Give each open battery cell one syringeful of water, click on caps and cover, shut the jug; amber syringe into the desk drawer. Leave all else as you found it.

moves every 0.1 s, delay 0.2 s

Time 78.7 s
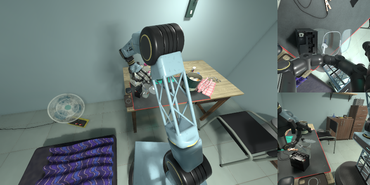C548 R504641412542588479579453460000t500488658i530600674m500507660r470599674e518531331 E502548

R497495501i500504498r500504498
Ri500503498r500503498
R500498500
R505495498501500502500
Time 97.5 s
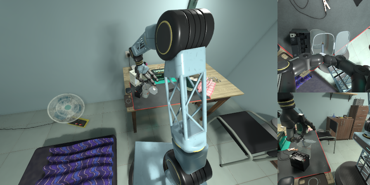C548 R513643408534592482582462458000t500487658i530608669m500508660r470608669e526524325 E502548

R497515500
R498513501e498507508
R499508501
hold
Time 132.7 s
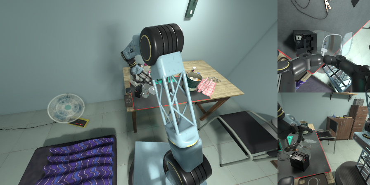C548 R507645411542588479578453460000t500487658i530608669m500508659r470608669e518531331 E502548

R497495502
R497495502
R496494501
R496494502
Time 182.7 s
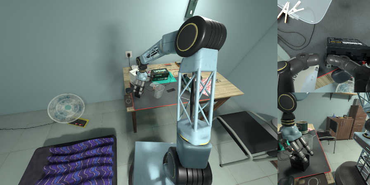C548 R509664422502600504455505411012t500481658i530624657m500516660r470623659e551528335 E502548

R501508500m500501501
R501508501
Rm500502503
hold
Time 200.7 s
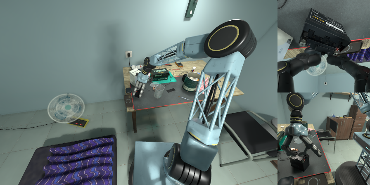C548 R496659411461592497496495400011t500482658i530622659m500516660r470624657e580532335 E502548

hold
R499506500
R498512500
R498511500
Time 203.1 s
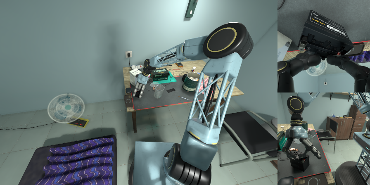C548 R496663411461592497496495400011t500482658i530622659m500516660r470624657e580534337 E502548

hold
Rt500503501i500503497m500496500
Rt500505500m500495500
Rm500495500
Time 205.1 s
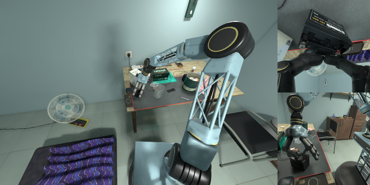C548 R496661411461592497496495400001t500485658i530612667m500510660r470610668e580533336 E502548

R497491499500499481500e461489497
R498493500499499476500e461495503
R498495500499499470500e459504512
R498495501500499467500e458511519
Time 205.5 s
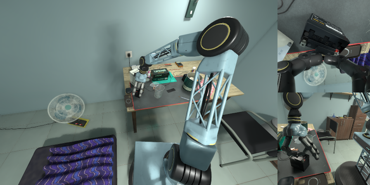C548 R496659411482598495496495400001t500485658i530612667m500510660r470610668e568530335 E502548

R498497501500499468500e455513519
R498498501500499470500m500496498r500499500
R498499500500499472500i500499500
R498500500500499471500r500499501
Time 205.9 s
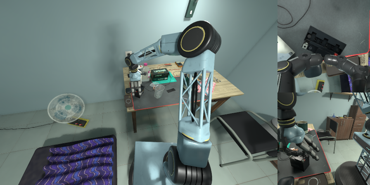C548 R497658411523597494496495400001t500485658i530612667m500510660r470610668e551534342 E502548

R499501500500499470500i500498501r500499501
R498503500500499467500
R498503500500499465500
R498504500500498465500i500498501
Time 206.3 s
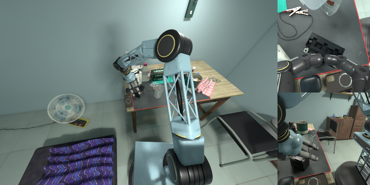C548 R497658411559580494495496400001t500485658i530610668m500510660r470609669e530543348 E502548

R499505499500498466500
R500506499501498469500
R500506499501499474500
R500506499500499480500e474532508
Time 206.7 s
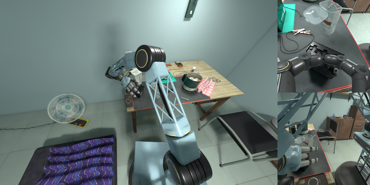C548 R498659411588547495496497400001t500485658i530608669m500510660r470608669e509559354 E502548

R500506500500499486500
R501505500
hold
Ri500502499m500497499r500501499
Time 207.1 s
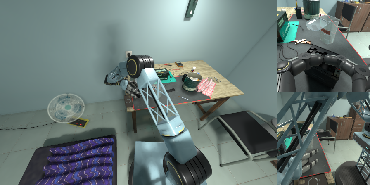C548 R498661411596528496496498400001t500485658i530607669m500510660r470608669e502568356 E502548

hold
hold
R500500500
R499501500e502504504
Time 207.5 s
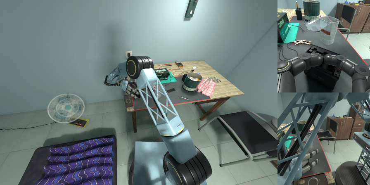C548 R498661411596528496497498400001t500486658i530609668m500510661r470609669e501568356 E502548

R498502500500500499500e504506505
R498502500
R497502500
R497501500
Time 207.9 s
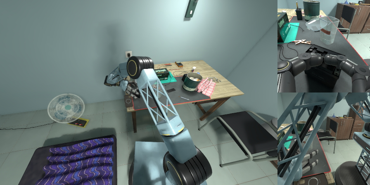C548 R497661411596527496497498400001t500486658i530609668m500510661r470609668e502570357 E502548

R497501500
R497501500
R497502500
R498502500
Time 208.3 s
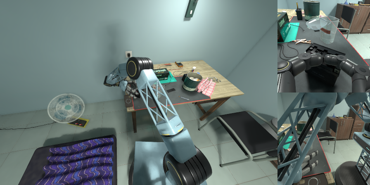C548 R496662411596527496496498400001t500486658i530610668m500510661r470609668e501571358 E502548

R498501500
R497501500
R497501500
R497502500e501504503
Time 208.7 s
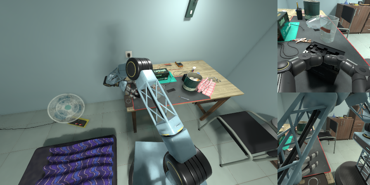C548 R495662411596527496496498400001t500486658i530610668m500510661r470609668e500572358 E502548

R498502500e503504504
R500500500e500500500
R501500500
hold
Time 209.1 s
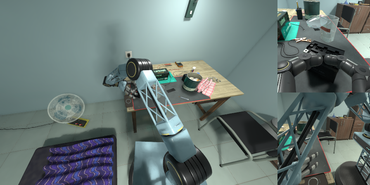C548 R494663411596527496496498400001t500486658i530610668m500511661r470609668e501573358 E502548

hold
hold
hold
Ri500501500r500501499
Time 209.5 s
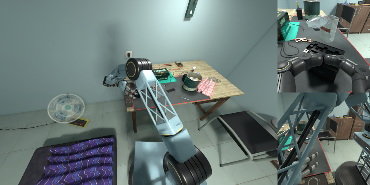C548 R494662411596527496496498400001t500486658i530610668m500511661r470609668e500572358 E502548

R501501500t500501500m500498499r500501500
Rt500499500i500499500m500501500r500500501
Rr500499501
Rm500501500
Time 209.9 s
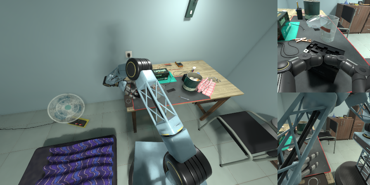C548 R494663411596527496497498400001t500486658i530610668m500511661r470611668e500572358 E502548

Rt500498500m500502500
Rt500496500m500503500
Rt500493501m500506500
Rt500493501m500506500
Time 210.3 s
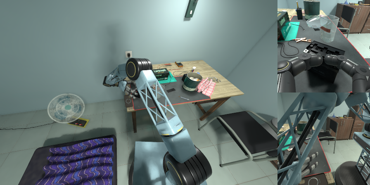C548 R494663411596527496496498400004t500485657i530609668m500512661r470609669e500572358 E502548

Rt500496501
R500500499t500501500m500504501
R500496499500500503500
R500490500500500508500m500502501e508480493
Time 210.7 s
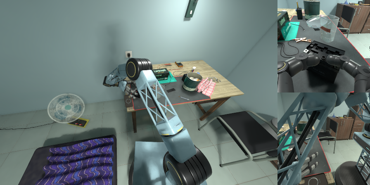C548 R494663411596527496496498400014t500480658i530609668m500517660r470609669e501572358 E502548

R501487500500501517500m500501501e514464486
R502489500501501524500i500508495m500499500r500508494e526455484
R503491500501501530500i500510493m500498499r500511492
R504492500501501535500i500511492r500512491
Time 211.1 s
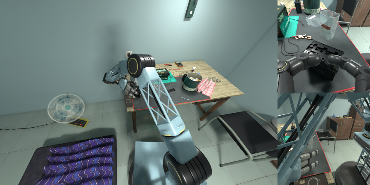C548 R494660411589546496496498400014t500482658i530611667m500519661r470611668e506561354 E502548

R504493500500501537500i500508494m500498499r500508493
R503494500500501537500i500506495r500505496e558454477
R503496500500501536500e547456469
R504497499500502536500e538458463
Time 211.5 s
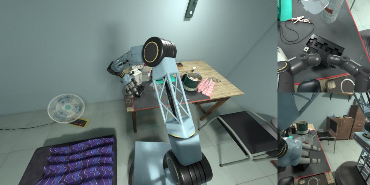C548 R495658411558581496496497400012t500482658i530624658m500517660r470623658e528542346 E502548

R505498500500502534500i500504496e538466468
R504499501501501531500i500503497
R503501501501500524500
R503502500500500517500r500500499e537496498
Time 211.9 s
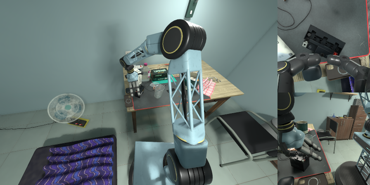C548 R495658411517598496496497400011t500482658i530621660m500516660r470624657e542528335 E502548

R501503500500500511500i500503497
Rr500502498
Ri500503497
Ri500503497
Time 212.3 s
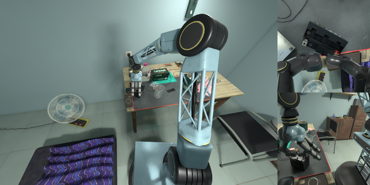C548 R495659411500600497496497400011t500482658i530619662m500516660r470621661e552527334 E502548

Ri500503497
R501500500i500503497
Ri500503497
R501499500499500503500i500504496
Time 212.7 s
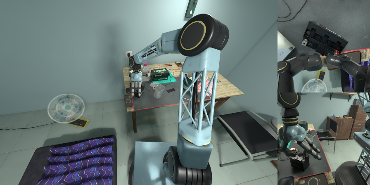C548 R495659411500600497496497400011t500482658i530617664m500516660r470623658e553527334 E502548

R502498500499501508500
R503498500499501513500i500506495
R504499500500501517500
R504501501500500519500
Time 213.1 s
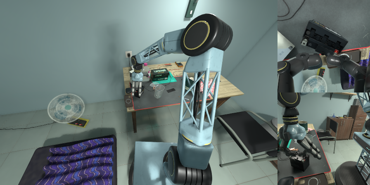C548 R495658411491599496496496400011t500482658i530616665m500516660r470623658e558527333 E502548

R504502501500501519500i500505496
R503503501500501516500i500505496
R502503500499500512500i500505496e535513505
R501503500500500508500i500504496
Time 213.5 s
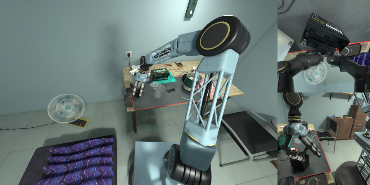C548 R496659411468595497496495400011t500482658i530620661m500516660r470623658e574529334 E502548

R500501501500500504500
hold
hold
hold
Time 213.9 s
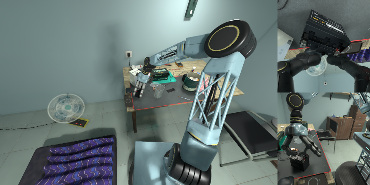C548 R496659411461592496496494400011t500482658i530624657m500516660r470623658e580532335 E502548

R500507500
R499512500
R499511500
hold
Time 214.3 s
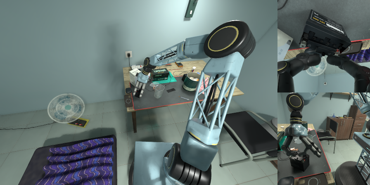C548 R496661411461592496496494400011t500482658i530624657m500516660r470623658e580533336 E502548

R500500499
hold
hold
hold
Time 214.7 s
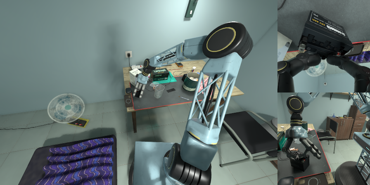C548 R496662411461592496496494400011t500482658i530624657m500516660r470623658e580533336 E502548

hold
hold
hold
R500502500
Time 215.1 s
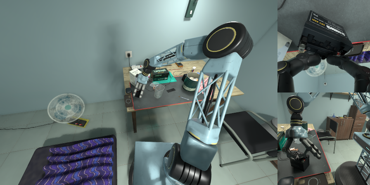C548 R496662411461592496496494400011t500482658i530624657m500516660r470623658e580533336 E502548

R500503500
R500500500
hold
hold
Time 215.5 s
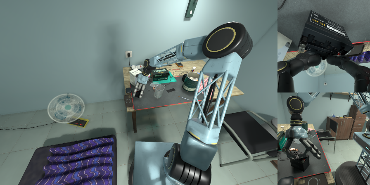C548 R496663411461592496496494400011t500482657i530624657m500516660r470623658e580534337 E502548

hold
hold
hold
Rt500500501
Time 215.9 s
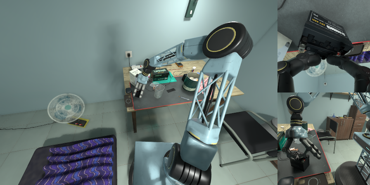C548 R496662411461592496496494400011t500482657i530624657m500516660r470623658e580534337 E502548

hold
R501500500
R502500500
R502500500
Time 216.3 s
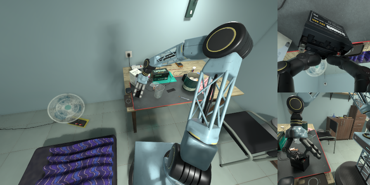C548 R496662411461592496496494400011t500482658i530624657m500516660r470623658e580533336 E502548

Rt500499501
hold
hold
Rt500499500
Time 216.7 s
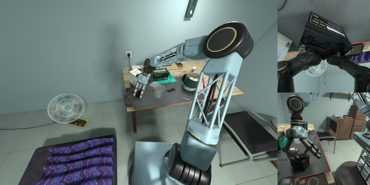C548 R497662411461592496496494400011t500482658i530624657m500516660r470623658e580533336 E502548

hold
hold
Rt500501500m500498500r500501499
Rt500505500m500495500
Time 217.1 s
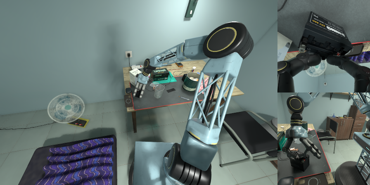C548 R497662411461592496496494400011t500482658i530624657m500516660r470623658e580533336 E502548

Rm500495500
Rt500504500m500495500r500502498
Rt500504500m500495500
Rt500504500m500495500
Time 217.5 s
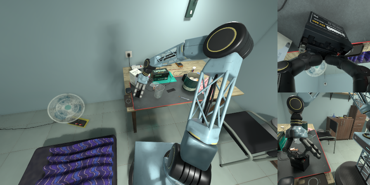C548 R497662411461592496496494400002t500486658i530624657m500511660r470622659e580533336 E502548

Rt500500499i500499501m500497498r500502498
Rt500500498i500494505m500496496r500499501
Ri500493506r500497503
R500499500i500492506r500496503
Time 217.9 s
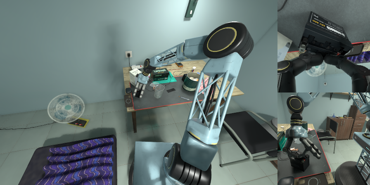C548 R497662411461592496496494400001t500486658i530623658m500510661r470621661e580533336 E502548

R500497500t500502499i500492506m500497499
R500496500i500492505m500498499r500497502
R500496500i500494504r500495503
Ri500496503m500497499r500495504
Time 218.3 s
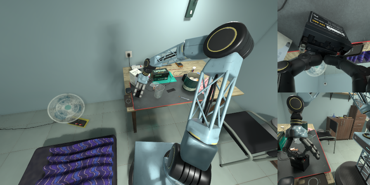C548 R497661411461592496496494400002t500485658i530613666m500510660r470616664e580533336 E502548

Rr500494504
hold
Rt500503499i500499501r500499501
Rr500499500
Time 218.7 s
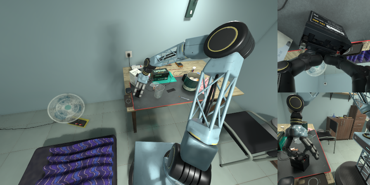C548 R497661411461592496496494400001t500485658i530609669m500510660r470609669e580533336 E502548

R500497500500500497500
R500494500500499492500i500499500r500500499
R498492499500499485500m500496498r500499500e467489496
R498492499499499478500e461492500
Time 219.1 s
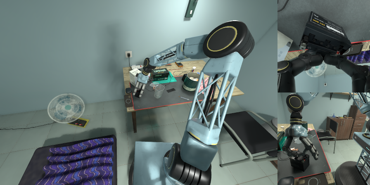C548 R497660411465594496496494400001t500486658i530608670m500510661r470608669e577531335 E502548

R498494499499499473500e460499508
R498495501500499468500e460508516
R497497501500499467500e457513520
R497498501500499469500
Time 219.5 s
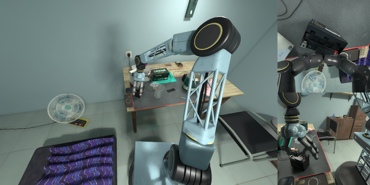C548 R497658411498600494496494400001t500486658i530608669m500510661r470607669e562531338 E502548

R498499500500499472500
R498500500500499472500
R498501500500499471500
R498502500500499469500
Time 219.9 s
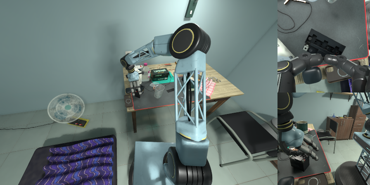C548 R497657411537593494496495400001t500486658i530608669m500510661r470607669e544536344 E502548

R498503499500498466500
R498504499500498465500
R498505500500498465500
R499505500501499467500
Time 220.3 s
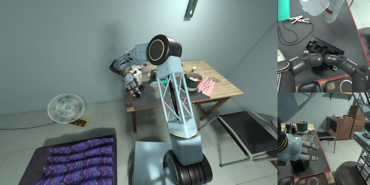C548 R497658411572569494496496400001t500486658i530608669m500510661r470607669e522548351 E502548

R499506499501499471500
R499506499500499477500
R501507499500499483500e479528507
R501507500500499489500
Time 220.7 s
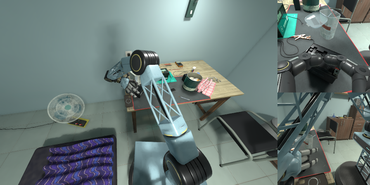C548 R498659411593537495496498400001t500486658i530608669m500510661r470607669e504563355 E502548

hold
hold
hold
hold
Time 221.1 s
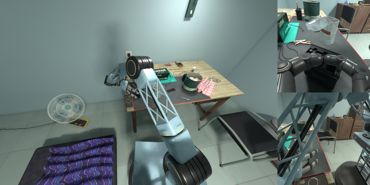C548 R498661411596528496497498400001t500486658i530608669m500510661r470607669e501568356 E502548

hold
R499500500
R498501500e504504504
R498502500e506505506
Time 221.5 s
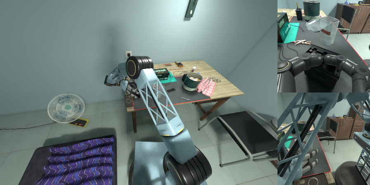C548 R498661411596528496497498400001t500486658i530608669m500510661r470607669e501568356 E502548

R498502500e502504504
R497501499
R497501499
R498501500
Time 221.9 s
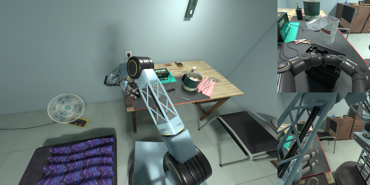C548 R496661411596528496497498400001t500486658i530608669m500510661r470607669e502570358 E502548

R498501500
R497502500
R497502500
R497502500
